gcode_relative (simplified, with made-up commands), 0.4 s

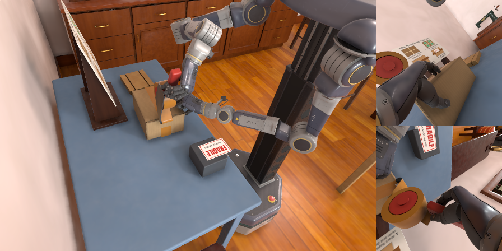R 505 -84 299, 75 -38 -55, 2 84 -54, 15, tips 18 24 128, 23 58 126, 7 49 120, -8 32 106, -20 32 95. L 396 -208 97, 44 -56 -70, -41 57 -71, 80, tips 15 1 124, 23 -94 126, 6 -94 125, -9 -39 65, -22 -40 59. Base. Camera 772 525 825, -36 -60 -72, -89 45 7

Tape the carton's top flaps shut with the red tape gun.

T1 G91 G1 X2.8 Y46.6 Z-23.5 A-15.1 B0.9 C0.0 S0.5
T2 G91 G1 X0.0 Y0.4 Z0.1
T2 M100 (ring) -1.0 0.0 0.0
